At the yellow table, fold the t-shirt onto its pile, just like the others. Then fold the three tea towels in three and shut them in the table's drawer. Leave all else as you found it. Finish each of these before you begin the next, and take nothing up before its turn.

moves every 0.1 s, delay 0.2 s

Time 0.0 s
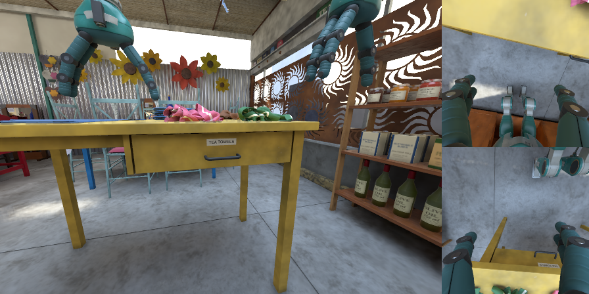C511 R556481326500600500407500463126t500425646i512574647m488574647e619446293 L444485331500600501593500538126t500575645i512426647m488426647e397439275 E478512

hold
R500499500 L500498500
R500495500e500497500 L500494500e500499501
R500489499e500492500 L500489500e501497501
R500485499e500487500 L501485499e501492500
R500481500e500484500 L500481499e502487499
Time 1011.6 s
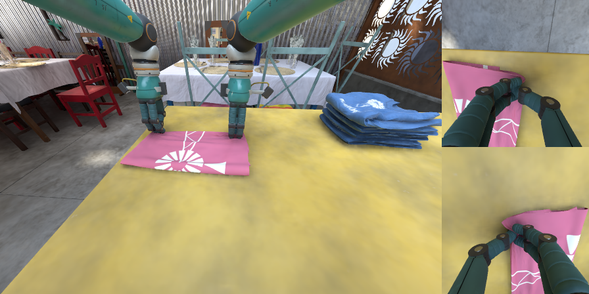C538 R511557342499599484491484402000t500493646i512503647m488503647e546474289 L451556348498599484508516598000t500501643i512503644m488504644e432473290 E500538

R500490496503500500500 L500490496503500500500
R500492495503500500500 L500492496503500499500
R500494496503500500500 L499494497503500499500
R500496497 L499496497502500500500
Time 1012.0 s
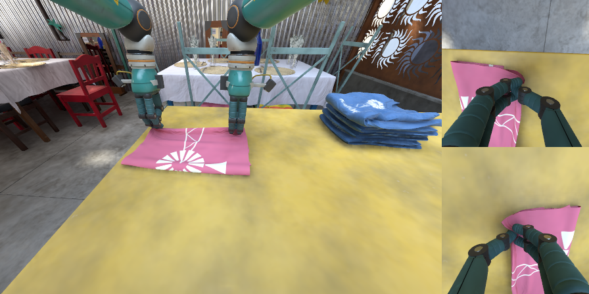C538 R511553341499599489491489401000t500493646i512503647m488503647e552467290 L451552347499599489508511599000t500501643i512503644m488504644e425466289 E500538

hold
hold
hold
hold
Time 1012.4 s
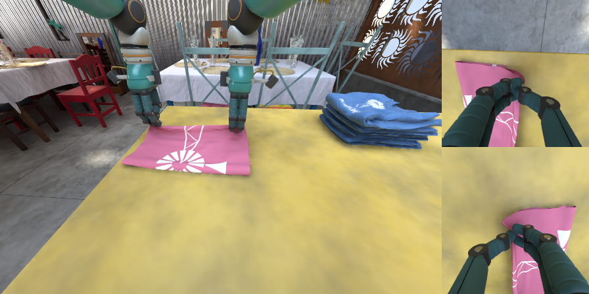C538 R511551340499600491490491401000t500493646i512503647m488503647e554464291 L451550346499600492508508599000t500501643i512503644m488504644e423464289 E500538

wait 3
R500501500
hold
hold
R500498499501500500500 L500498498501500500500
R499495497502500499500 L500495497502500500500
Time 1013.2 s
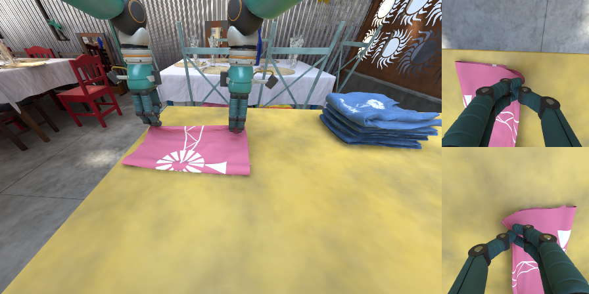C538 R511551340499600491491491401000t500493646i512503647m488503647e554465291 L451550346499600491508509599000t500501643i512503644m488504644e423464289 E500538

R499490496503500499500 L500490496503500500500
R500488495504500500500 L500488494504501499500
R500486493505501500500 L500486493504501499500
R500486492505501500500 L500486491504501500500
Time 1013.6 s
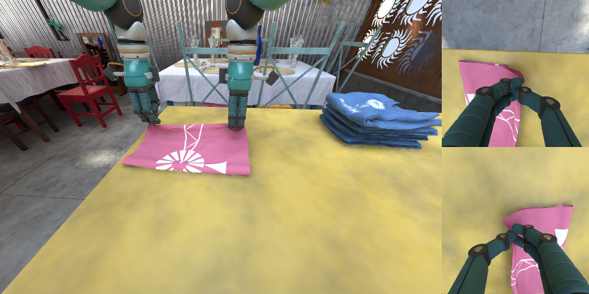C538 R511548338500600496491496401000t500493646i512503647m488503647e557459290 L451546345500600496509504600000t500501643i512503644m488504644e418458287 E500538

R499485492504500500500 L500485491505501500500
R499485492504500499500 L499486491505501499500
R499486491504500499500 L499487491504500499500
R499487491504500500500 L499486491503500500500
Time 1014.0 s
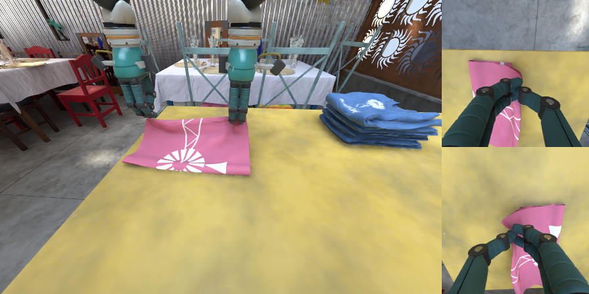C538 R510541335500600503490503401000t500493646i512503647m488503647e561450289 L451540341500600503510497599000t500501643i512503644m488504644e412450284 E500538

R500487491503500500500 L500486490503500500500
R500487490503500499500 L500487490503500499500e492483492
R500487489503500499500 L499487489503500499500e492483491
R499487489503500500500 L499487489503500500500e491485491
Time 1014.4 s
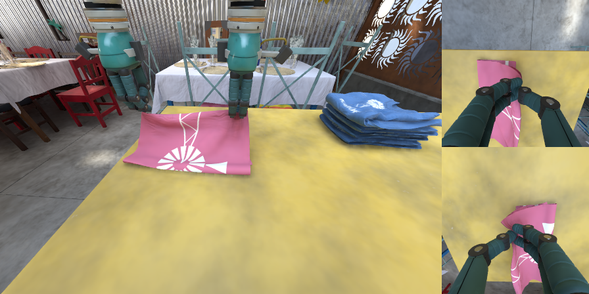C538 R510535331501600509490509401000t500493646i512503647m488503647e563442288 L451533336501600509510491599000t500501643i512503644m488504644e407443281 E500538

R499487489503500500500e502481494 L500488489503500500500i500514492
R500489489503500500500 L499489488503500500500
R499487489503499499500 L499487489503500500500t500505502i500493502m500493502
R500490488502500499500 L499490489503499500500
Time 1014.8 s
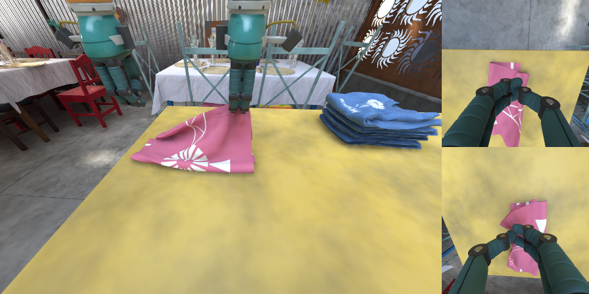C538 R510530327501599514490514401000t500494645i512503647m488503647e564434285 L451529332501599514510486599000t500501643i512503644m488504644e403437277 E500538

R500492491502500500500 L500493492t500500501i500497500m500497500
R500495495 L500495495501500499500t500491496i500506497m500506497
R500498498501500500500 L500497497t500495497i500504498m500504498
L500499499t500502500i500499500m500499500
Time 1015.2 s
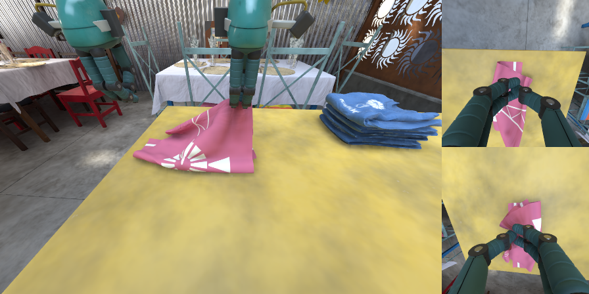C538 R510526323501599517491517402000t500494645i512503647m488503647e565430283 L450525329502599517509483598000t500500643i512500645m488500645e401434274 E500538

L500500500t500506502i500496502m500496502
R500500500 Lt500505501m500496501
hold
hold
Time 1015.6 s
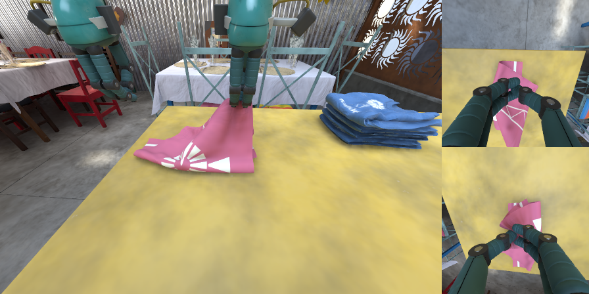C538 R510526323502598517490517402000t500494645i512503647m488503647e565429283 L450525328502599517509483598000t500502642i512499645m488499645e400433274 E500538

Lt500504501i500496501
Lm500496502
Lt500504501
Lt500505501i500495502
Lm500495502
R500499497 Lt500510502i500489503m500490503
R500498494 L500501501t500520503i500480503m500480503
R500497491 L500502501t500525503i500477503m500477503
R501496487501500500500 L500502501499500500500t500517501i500482501m500482501
R501496483 L500502501498500501500t500508501i500491500m500491500
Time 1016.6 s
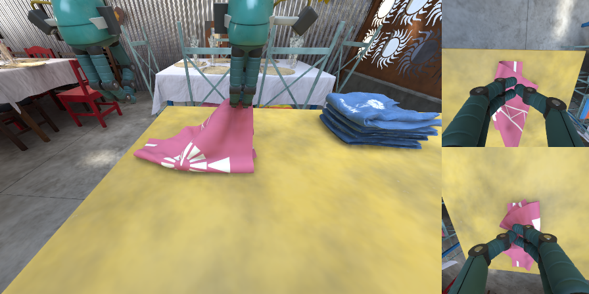C538 R510526321502598517490517402000t500494645i512503647m488503647e565428282 L450525329502599517509483598012t500516644i512487647m488487647e401434274 E500538

R501496481501500500500 L500503502t500501500m500497499
R501498479 L500504502499500500500i500500499m500500499
R501498479501500499500 L500503502498500500500t500498500
R502499478 L501503502498500500500m500501500
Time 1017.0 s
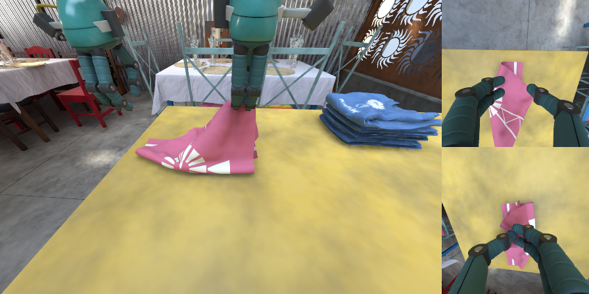C538 R510524314501598519490519402000t500494645i512503647m488503647e566423280 L450526329501599515509485598036t500527645i512474648m488475647e402435275 E500538

R502500479501500500500 L501503502498500500500i500501500
R503502479 L500504502m500501500
R503502479e497491495 L500504502499500500500
R502505479 L500504502498500500500t500499501
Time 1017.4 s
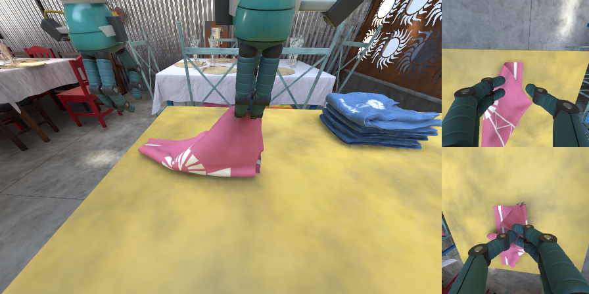C538 R511524303502598521490521403000t500494645i512503647m488503647e566420278 L451528330501599512509488599033t500526645i512476647m488476647e403437276 E500538

R502507480 L500504502i500501500m500501500
R503509481 L501504502499500500500
R503510481 L501504502499500500500t500499500
R502512481 L500504502498500501500
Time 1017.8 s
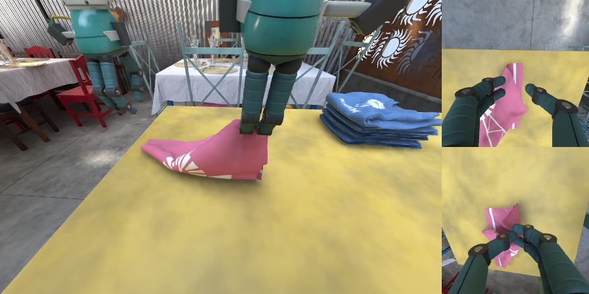C538 R512526295502598521490521403000t500494645i512503647m488503647e565417277 L451529331501600510509490599032t500525646i512476647m488476647e404438278 E500538

R502512482 L500504501498500501500
R503513483499500500500 L500505501
R503514484498500500500 L501505502499500500500
R502515485497500500500 L501505502498500500500
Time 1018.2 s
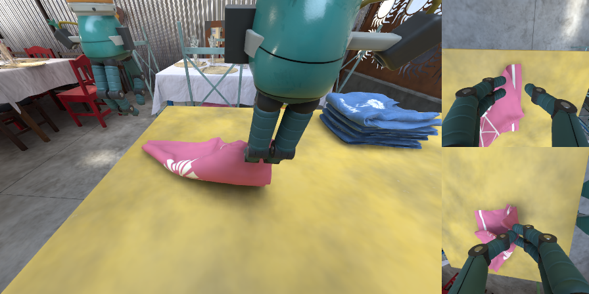C538 R513532287502598521490521403000t500494645i512503647m488503647e562419278 L451531331500600507509493599031t500524646i512477647m488477647e405440279 E500538

R502515486e494509505 L501504502
R503516487498500500500e494510505 L500505501499500500500
R503517488497500500500e495512506 L500505501
R503519488497500500500 L500506501499500500500
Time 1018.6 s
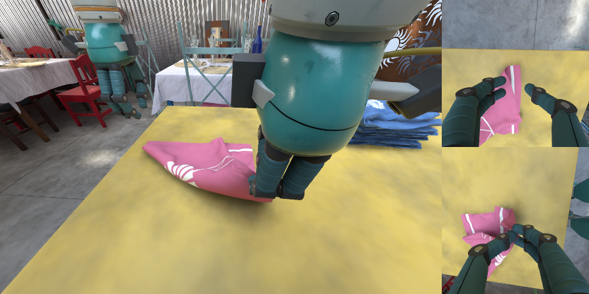C538 R514539280502598518490518402000t500494645i512503647m488503647e560424280 L451534332500600505509495599031t500524646i512477647m488477647e406442280 E500538

R502518490498500501500 L501505502499500500500
R501518490498500501500 L501505502498500500500
R501518491497500500500 L500506502498500500500
R501516493 L500505502498500500500
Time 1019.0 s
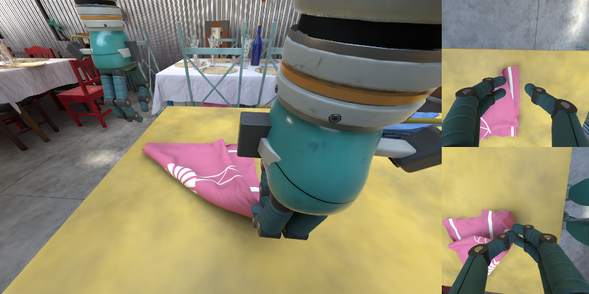C538 R515546276501599514490514401000t500494645i512503647m488503647e559431284 L451536333500600504510496599031t500524646i512477647m488477647e408444281 E500538

R501513495498500500500e496511504 L500504502498500500500
R501510497e497508503 L500503501
R500507498e498506502 L500503501
R500504499
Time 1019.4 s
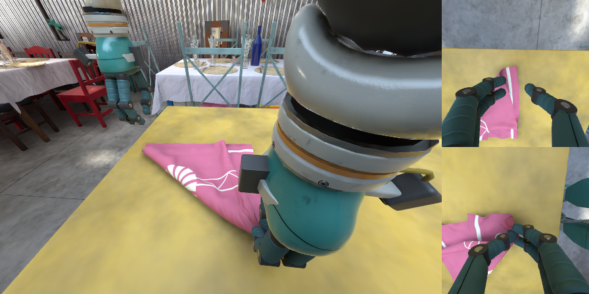C538 R516553273501599511490511401000t500494645i512503647m488503647e557436286 L451538333500600500509500600031t500524646i512477647m488477647e409446282 E500538

hold
hold
hold
hold
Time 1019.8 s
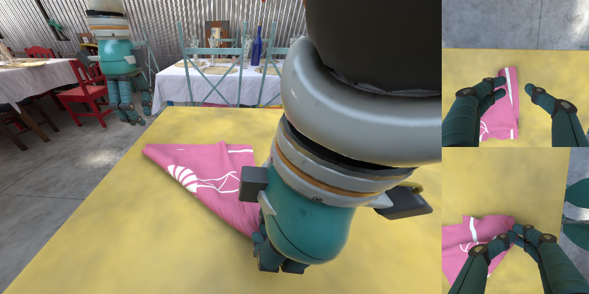C538 R516554273501599511490511401000t500494645i512503647m488503647e557437286 L451538334500600501509499600031t500524646i512477647m488477647e409446282 E500538

hold
hold
R500499500
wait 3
R500501499498500500500t500522487i500481490m500483491
R499501499496500501500t500507494i500496495m500498496
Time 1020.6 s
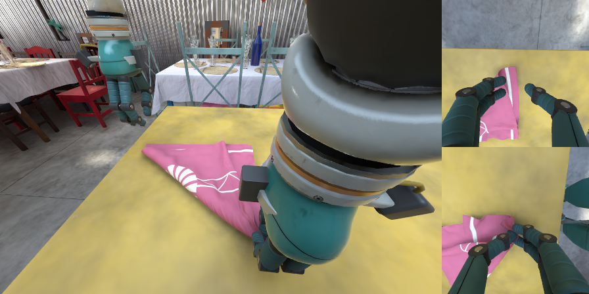C538 R516553273501599511490511401000t500494645i512503647m488503647e557437286 L451538334500600501509499600031t500524646i512477647m488477647e409446282 E500538

R500501499t500489499i500514499m500514499
Rt500483500i500518499m500519500
Rt500481501i500521500m500520501
Rt500490501i500512501m500511501
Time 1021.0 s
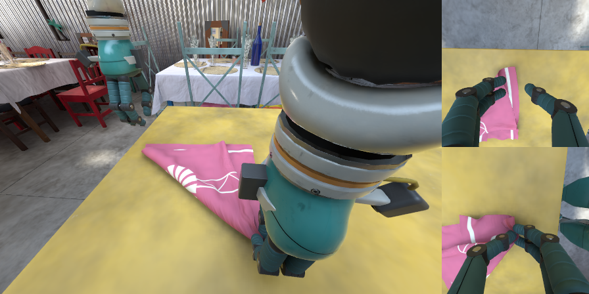C538 R516554272500600507490507401003t500489644i512509646m488509645e558437286 L451538334500600501509499600031t500524646i512477647m488477647e409446282 E500538

Ri500505501m500504501
hold
Ri500499500m500499500
hold
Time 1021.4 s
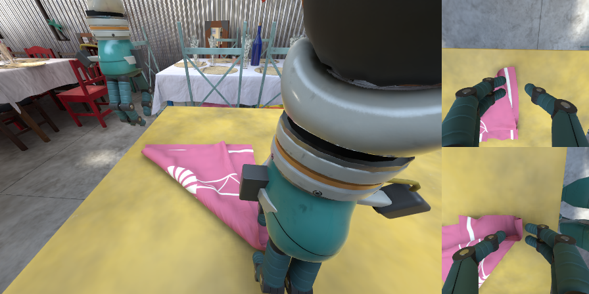C538 R516554272500600507490507401031t500475645i512524647m488523647e558437286 L451538334500600501509499600031t500524646i512477647m488477647e409446282 E500538

hold
R500496500 L500501499t500495500i500506500m500506500
R500492500499500500500 L500503499
R500487501 L500504499499499500500t500495500i500506500m500506500
R500484503499499500500 L500505499499498500500t500499499i500502499m500502499
R500482509499499500500e504481493 L501506498500498500500t500493498i500506498m500506498
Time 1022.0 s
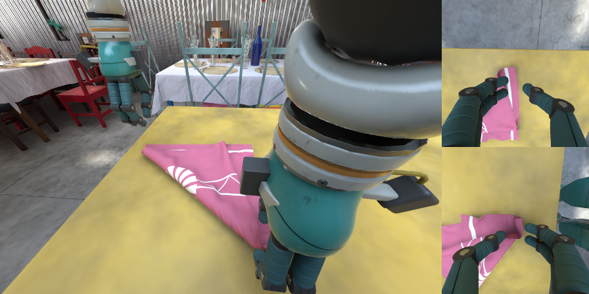C538 R516550273500600506490506401031t500475645i512523647m488523647e560434285 L451540333500600500508500600020t500519646i512483647m488482647e409447282 E500538

R500482516e506482492 L502507498t500497500i500502500m500502500
R499486522499500500500e508489494 L501507498500499500500t500495499i500504499m500504499
R499489526499499500500 L501504500500498500500t500490496i500509497m500509497
R499494526 L501506499t500501501i500499501m500499501
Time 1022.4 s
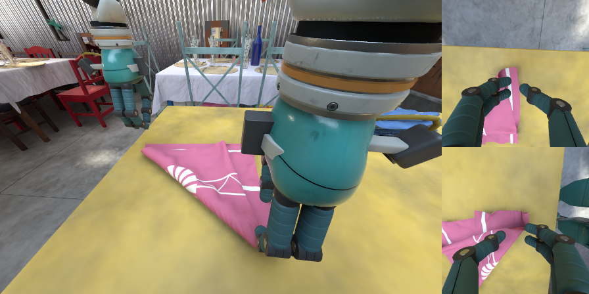C538 R515543280500600505491505401031t500475645i512523647m488523647e563427282 L452542333500600500506500600011t500514644i512487646m488486646e409448283 E500538

R499495527499499500500 L501505499500499500500m500497501
R499497528 L501504498500499500500i500495502
R499499529 L501504498500498500500
R500501528500500500500 L501504499
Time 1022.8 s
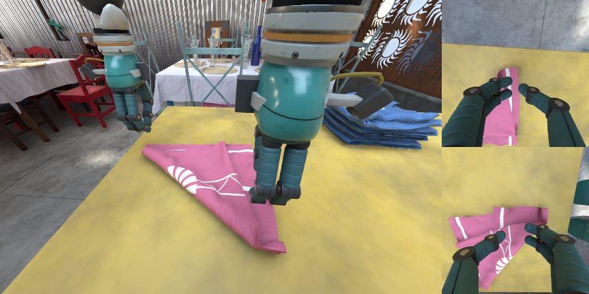C538 R515541292500600503492503400031t500475645i512523647m488523647e567429283 L452544332500600500504500600013t500515645i512485647m488486646e410449283 E500538

R499502528499500500500 L501504499500499500500
R499503528499499500500 L500504499500498500500
R499504528 L500504499
R499504527 L500504499500499500500
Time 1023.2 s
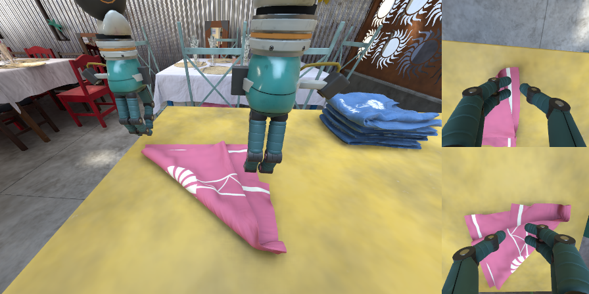C538 R515542304500600501493501400031t500475645i512523647m488523647e568434285 L452546331500600500502500600014t500516646i512485647m488485646e410450283 E500538

R499505528499500500500 L501504499500498500500
R499506527 L501504499
R499508527 L501505499500499500500
R499510525500499501500 L501506499500498500500
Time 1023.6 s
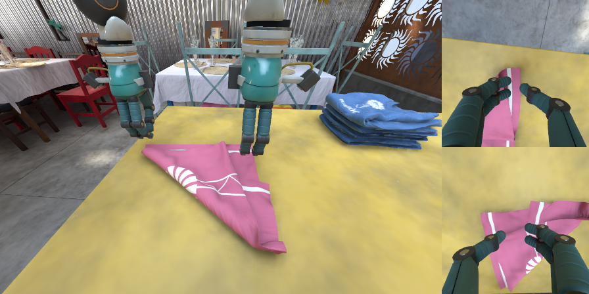C538 R514544314500600500493500400031t500475645i512523647m488523647e568441287 L453548331500600500500500600014t500516646i512485647m488485646e410451284 E500538

R500513523 L501506498500498500500
R500514519501499500500 L501505499500498500500
R500512514 L501505499
R500510510500499500500 L500504499500499500500
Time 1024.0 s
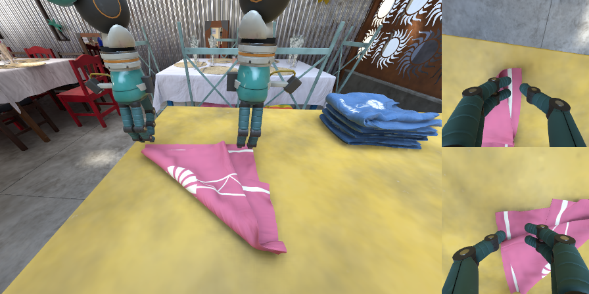C538 R514550325500600500495500400031t500475645i512523647m488523647e565449289 L453550331500600500497500600014t500516646i512485647m488485646e411452284 E500538

R500507507 L500502499
R500504504
hold
hold
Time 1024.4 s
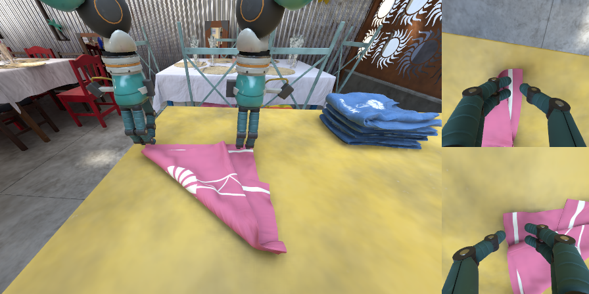C538 R514552327500600500496500400031t500475645i512523647m488523647e564453290 L453551330500600500496500600014t500516646i512485647m488485646e411452284 E500538

L500501500
hold
hold
R501501499 L501500497t500508500i500492500m500492500
R502502499 L501501495499501500500
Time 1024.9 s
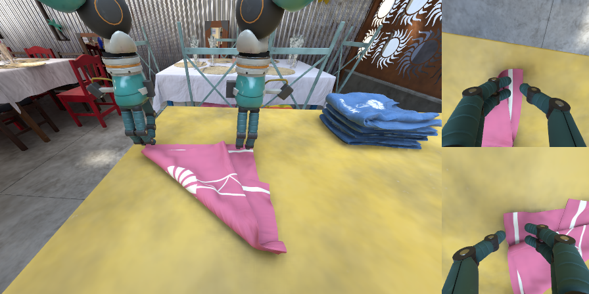C538 R514553327500600500496500400031t500475645i512523647m488523647e564453290 L453552330500600500496500600014t500516646i512485647m488485646e411453284 E500538

R503504498 L501503493498502500500
R503506498 L501505492497503500500t500503500
R502508499 L501507495497503500500
R501509499 L501509498498502500500
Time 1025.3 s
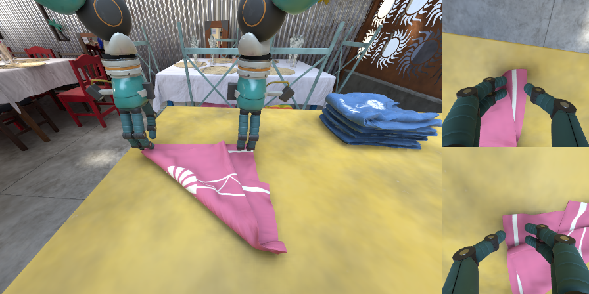C538 R515555327500600500496500400031t500475645i512523647m488523647e565454290 L454553327500600497499503600029t500524646i512477647m488478646e411453284 E500538

R500508500e496502501 L500509499
R500506500 L500507500
R500503500
L500501500
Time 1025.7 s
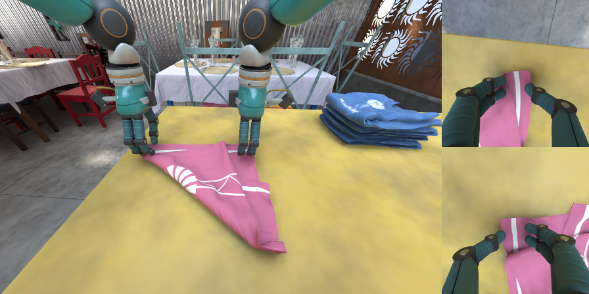C538 R516558326500600500496500400031t500475645i512523647m488523647e564455290 L454556327500600495501505600030t500524646i512477647m488477646e412456285 E500538

hold
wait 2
R500502500 L500501500
R500504500 L500503500
R500504500 L500504500
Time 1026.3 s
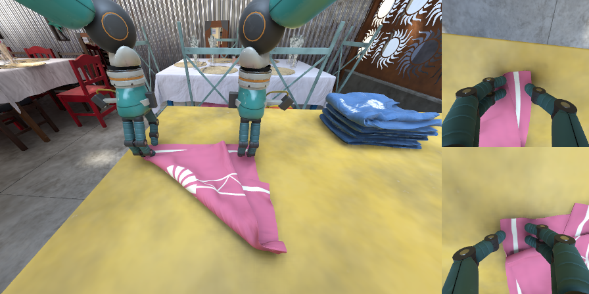C538 R516558327500600500496500400031t500475645i512523647m488523647e564455290 L454557327500600495501505600030t500524646i512477647m488477646e412456285 E500538

R500504500 L500504500
hold
hold
L500501500499500500500
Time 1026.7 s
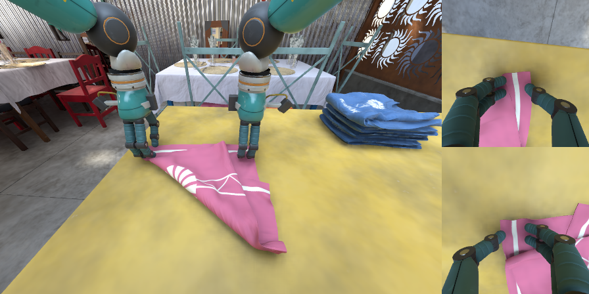C538 R516559327500600500496500400031t500475645i512523647m488523647e563456290 L454558327500600495501505600030t500524646i512477647m488477646e412457285 E500538

hold
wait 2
R500502500 L500503500
R500504501 L500504500
hold
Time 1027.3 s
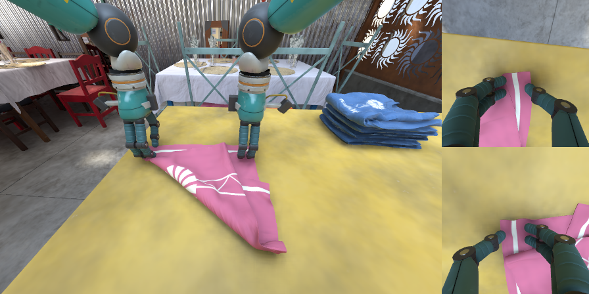C538 R516559327500600500496500400030t500475645i512523646m488523647e563457290 L454558327500600495500505600030t500524645i512477647m488477646e412457285 E500538

Rt500501500
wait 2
L500503498t500511501i500491500m500491501
Ri500501501 L500503497t500522500i500483500m500483500
L500503497t500529499i500479500m500478500
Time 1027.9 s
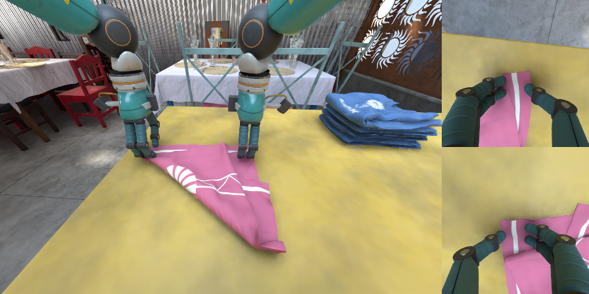C538 R516560327500600499496499400030t500476645i512523646m488523646e563457290 L454558327500600495500505600032t500525645i512476647m488476646e412457286 E500538

L499503498t500529498m500480499
Rt500500501i500501502 L499503498t500523498i500493499m500485499
L499502498t500516499m500494500
L499501498t500504501i500501500m500501500
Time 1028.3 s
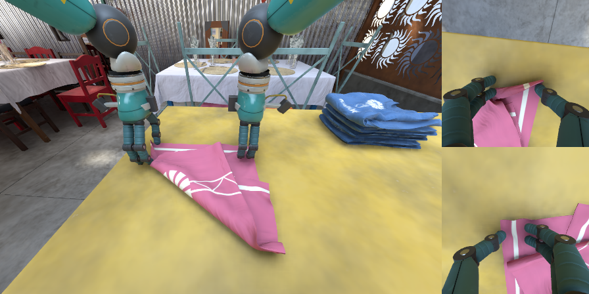C538 R516560327500600499496499400030t500476645i512523646m488523646e563457290 L454559325500600495501505600080t500551643i512456647m488453646e411457285 E500538

R500504500 L499501498t500487502i500505500m500508500
L499501497t500476501i500511500m500514500
L498501496t500470499i500516499m500518499
Ri500501501 L498502496t500479498i500511498m500513499e501497500
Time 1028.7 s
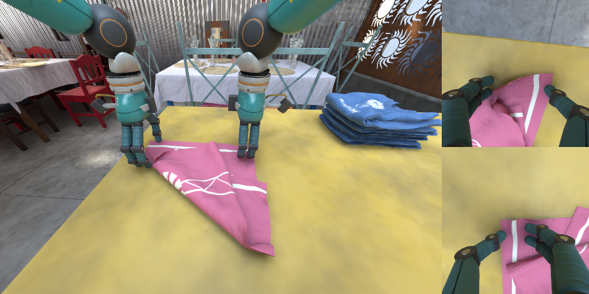C538 R516559327500600499496499400029t500476646i512523647m488523647e563457290 L454558324500600496501504600070t500547645i512461646m488458646e411456285 E500538

L499501497t500487499i500510499m500510499
L500500497i500507500m500507500
Rt500500499 L499500497t500498501
L499500498
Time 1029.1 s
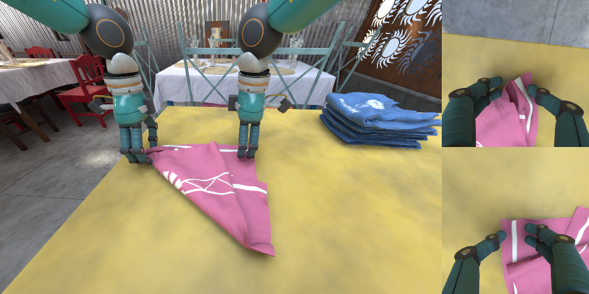C538 R516559327500600499496499400029t500476646i512523647m488523647e563457290 L454558323500600495501505600035t500525643i512475645m488473645e411455285 E500538

Rt500499499 L499500498
hold
Lt500501501i500500501m500500501
hold
